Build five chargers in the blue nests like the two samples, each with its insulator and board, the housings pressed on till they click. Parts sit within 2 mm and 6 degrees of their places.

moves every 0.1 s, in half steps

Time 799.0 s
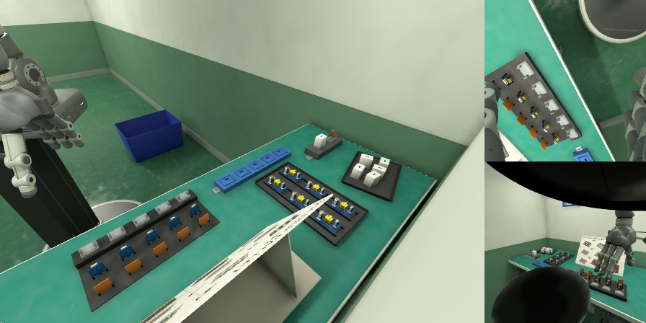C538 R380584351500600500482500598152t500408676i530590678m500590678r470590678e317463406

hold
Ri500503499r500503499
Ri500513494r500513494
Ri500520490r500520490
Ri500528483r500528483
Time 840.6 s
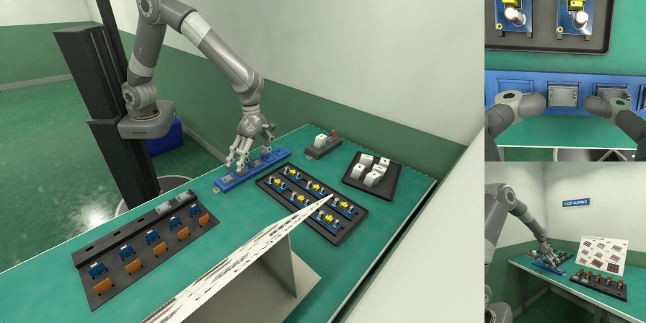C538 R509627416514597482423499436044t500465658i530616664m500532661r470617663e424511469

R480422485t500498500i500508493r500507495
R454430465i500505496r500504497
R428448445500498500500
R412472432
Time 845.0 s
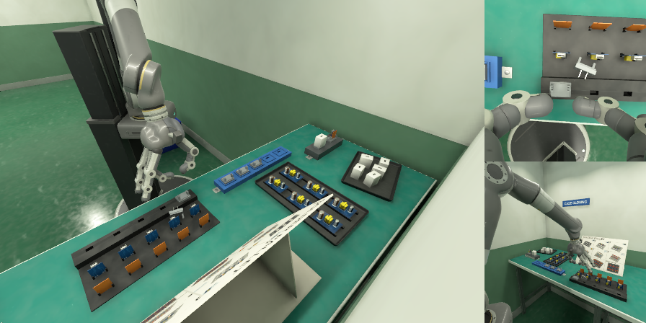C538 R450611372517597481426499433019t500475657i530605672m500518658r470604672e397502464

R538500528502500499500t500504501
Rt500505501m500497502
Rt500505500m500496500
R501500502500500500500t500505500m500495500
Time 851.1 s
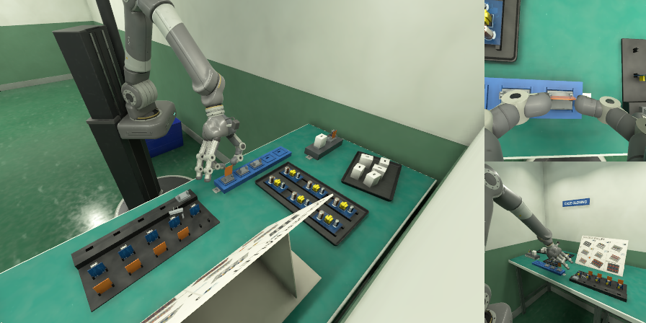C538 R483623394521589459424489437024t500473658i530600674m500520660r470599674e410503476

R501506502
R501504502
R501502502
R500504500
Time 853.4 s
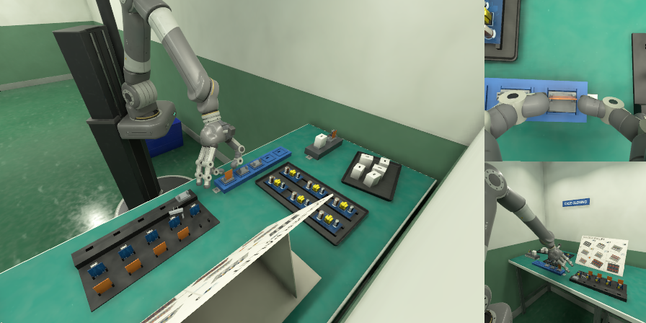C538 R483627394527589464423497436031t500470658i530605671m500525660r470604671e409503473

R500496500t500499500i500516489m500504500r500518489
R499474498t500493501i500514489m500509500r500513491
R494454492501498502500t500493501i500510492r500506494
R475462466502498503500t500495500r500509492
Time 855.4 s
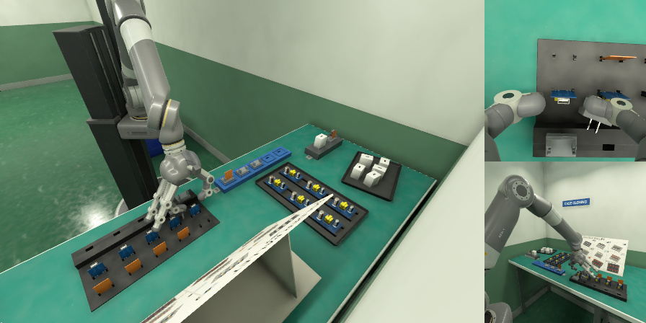C538 R458633360519595475426497433041t500466658i530625657m500531660r470625657e407511449

R500516500t500506500m500495500
R500510500m500495500
Rt500505500m500495500
Rm500495500
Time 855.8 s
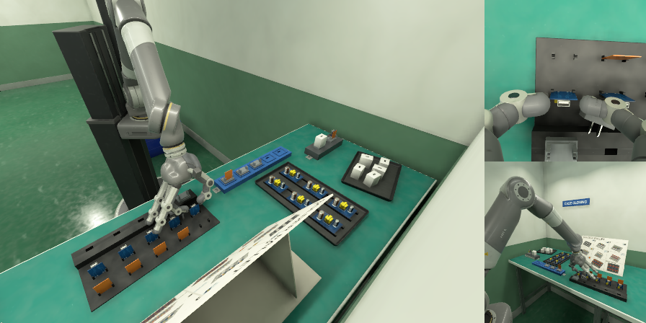C538 R458634360519595475426497433030t500472658i530625657m500526660r470625657e407512448

Rt500503500m500495500
Rt500503500m500495500
Rt500503500m500495500
Rt500504500m500495500
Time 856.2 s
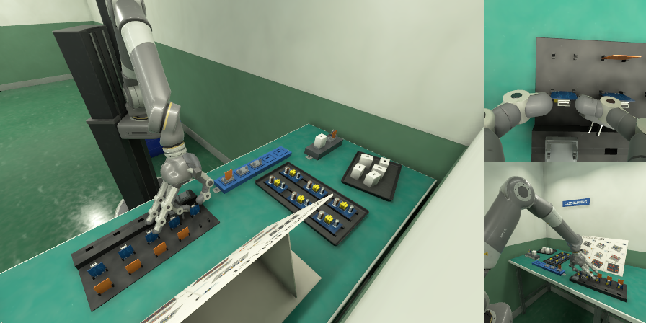C538 R458634360519595475426497433024t500474659i530625657m500521661r470625657e407512449

Rt500500498i500499501m500497498r500499501
R500498500t500502498i500494505m500495497r500496504
R500478500i500493506r500492507
R500452500t500504498i500493506m500494497r500491507
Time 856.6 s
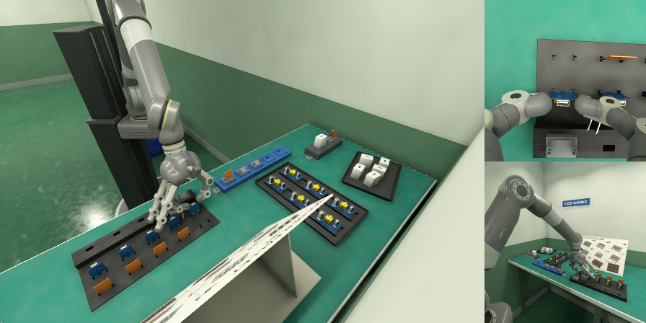C538 R458631360519595475426497433024t500473658i530619662m500521660r470620661e407511449

R500430503i500492506r500492507
R506422508500500503500i500492506r500494505
R525428534502502506500i500492505r500492505
R544442562502504509500i500493505r500495503
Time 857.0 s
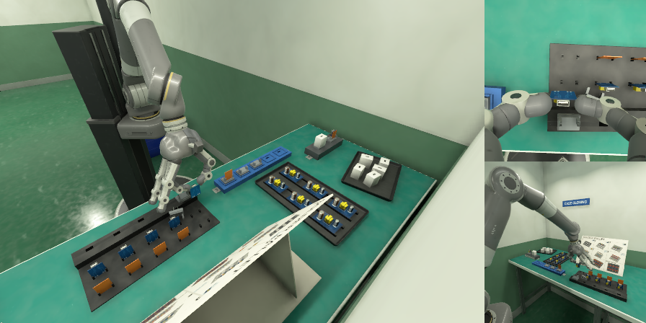C538 R461615365516595475425495434024t500473658i530610668m500521660r470609670e405507457

R559468581502502509500i500494504r500499501
R564490590502502509500i500494503
R563502588503504510500i500498501
R558502582502502509500i500498501
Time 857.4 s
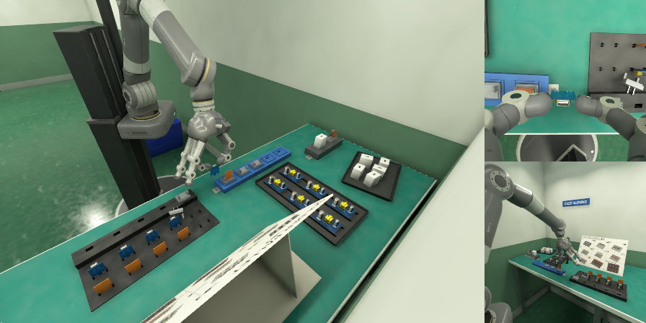C538 R475612384509597476424491436024t500473658i530604672m500521660r470609669e408504467

R548506569501502507500i500496502e514500514
R538510557i500497502
R527520537502500503500
R516524520i500498501
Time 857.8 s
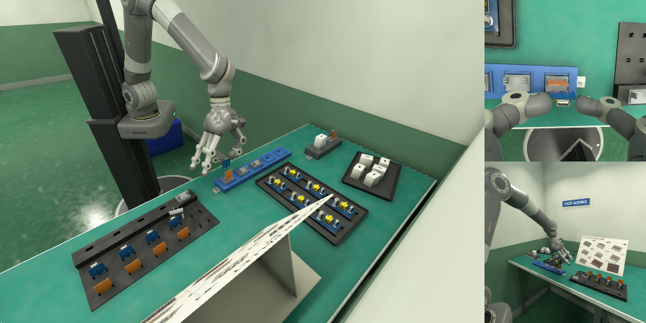C538 R482616395505597476424489436024t500473658i530602673m500521660r470610669e411505470

R506516508i500499500
hold
hold
hold
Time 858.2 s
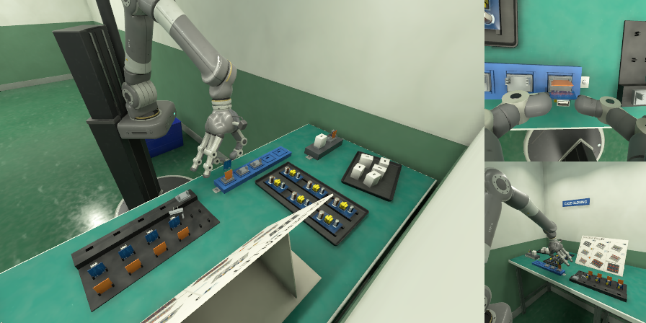C538 R483617396506597476424489436024t500473658i530601674m500521660r470610669e412505469

R500514497499502498500
R500526497496502495500
R502526499
R500520500
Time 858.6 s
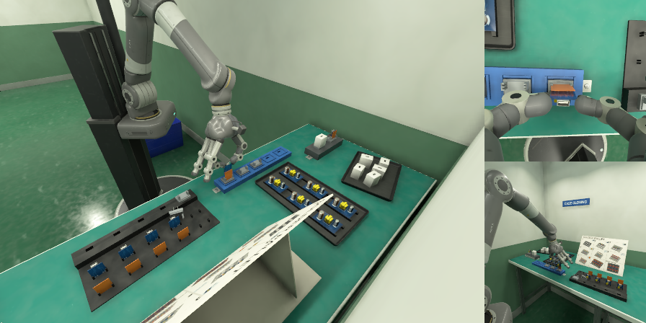C538 R483622395507597475423489437024t500473658i530601673m500521660r470610669e413506469

R500514500
R500508500
R498504501
R501504502
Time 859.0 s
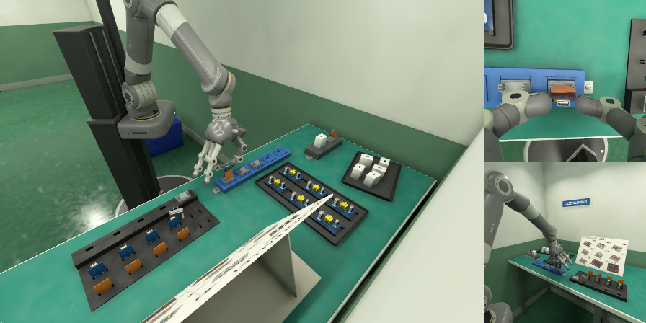C538 R483624395507597475423489437024t500473658i530601673m500521660r470610669e414506468

R501504502
R501504502
R500504500
hold
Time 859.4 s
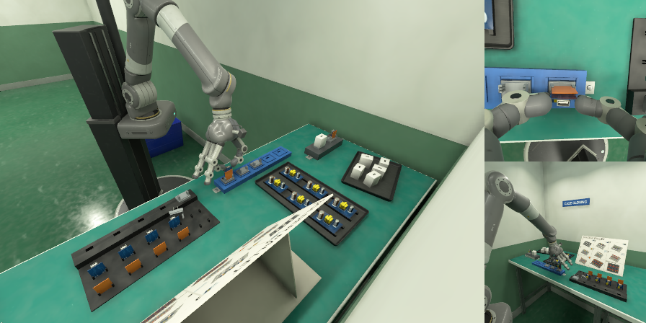C538 R483625395507597475423489437024t500473658i530601673m500521660r470610669e414506468

R500502500
hold
hold
hold
R496504498503500495500
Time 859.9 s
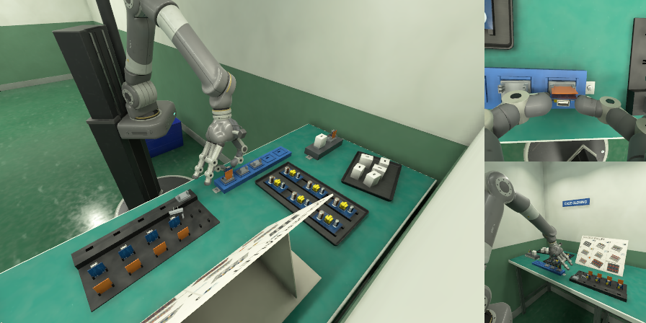C538 R483625395508597475423490437024t500473658i530601673m500521660r470610669e414506468

R495510497508500491500
R496508495508500491500
R498506497
hold
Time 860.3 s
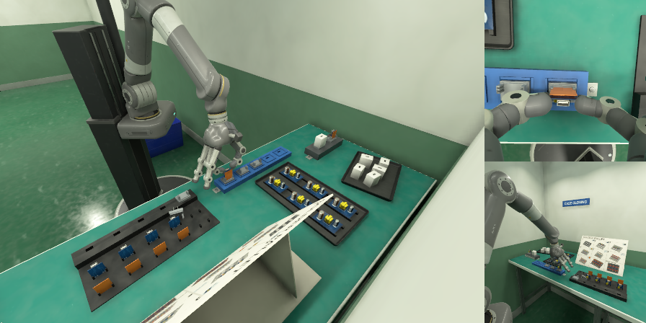C538 R482627395513597479423496436024t500473658i530601673m500521660r470610669e413506466

R500500500502500499500
hold
hold
hold
hold
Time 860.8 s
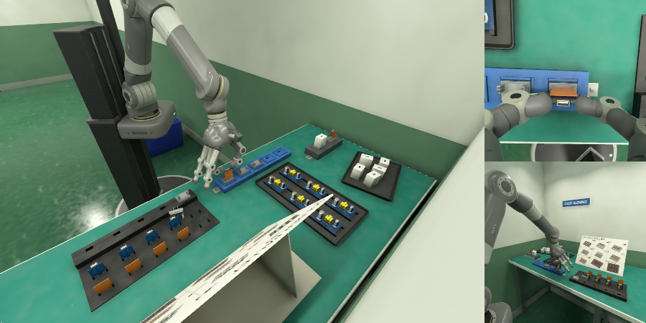C538 R482627395513597480423497436024t500473658i530601673m500521660r470610669e413506466

Ri500499500m500495498r500501499
R500498500t500501499m500498499
Rt500499500i500501500m500501500r500501500
Rt500498500i500501500m500502500r500502499
Rt500496500m500504500
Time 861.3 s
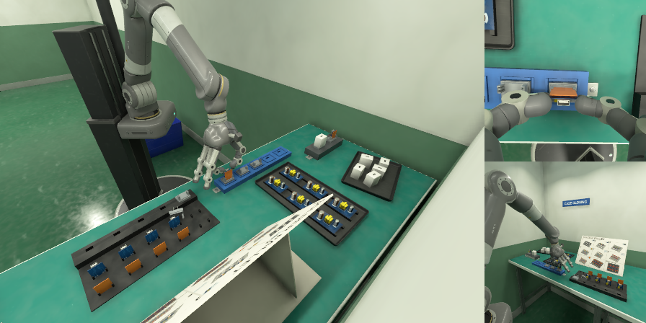C538 R482626395513597480423497436025t500472658i530601673m500521660r470609670e413506466

Rt500498500i500508495m500505500r500507495
Ri500516490r500510492
R498496501t500499500i500516489m500504500r500511491
R498474501501502502500t500494500i500514490m500508499r500508493
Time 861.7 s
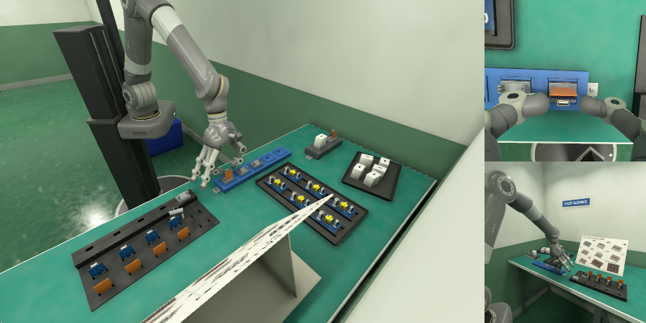C538 R482626395513597480423497436033t500470658i530614665m500526661r470618663e412506466

R495454494504502502500i500509493r500506495
R475460472511506507500i500506495m500505500r500504496
R448478444518510513500
R430494422527514517500i500502498
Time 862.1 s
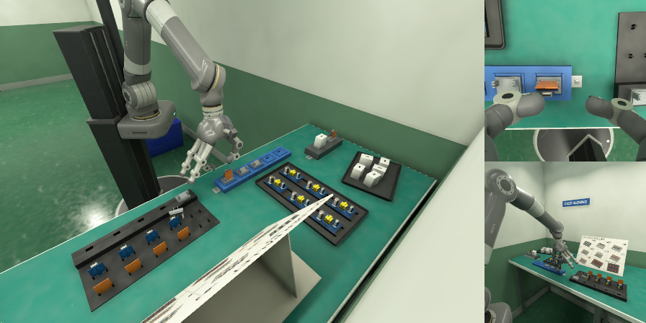C538 R476618389507599487420498440044t500465658i530623658m500533660r470623658e411507463

R421500414533518519500
R420502413536518523500
R424502415536518523500r500501500
R425510419535518521500
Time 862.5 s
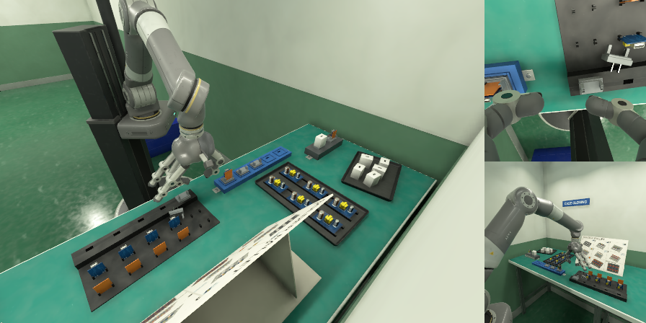C538 R459618370491599513413499451045t500464658i530624657m500533660r470625656e418519443

R428520422532516521500e511598389
R440534438527514517500e507598403
R458550457520512512500
R480552478512506508500
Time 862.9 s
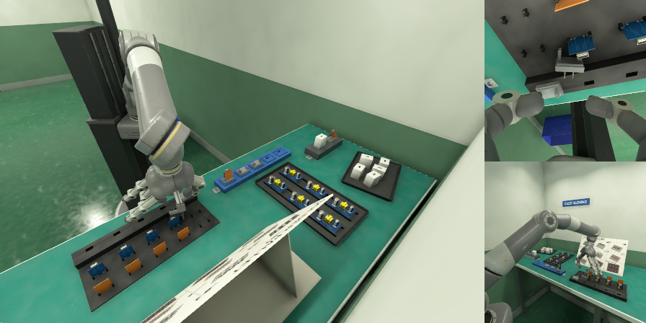C538 R446624357482592534408497461045t500464658i530625657m500533660r470625657e420539423

R492546493
R498528501501500502500
R500510500
hold
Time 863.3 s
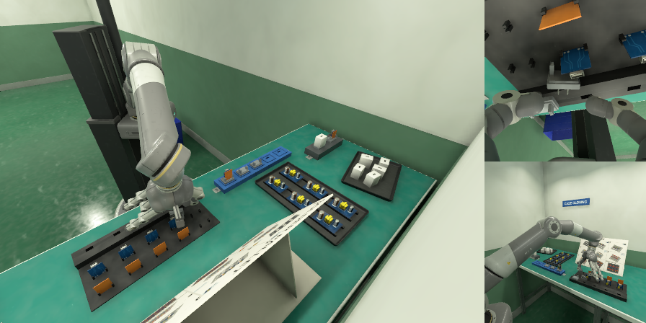C538 R445631356481591536408496461045t500464658i530625657m500533660r470625657e421544420

R500500500
Rt500501500m500499500
R500508500t500500501i500499501m500497499r500499501
R500516497t500500499i500501500m500499500r500499500
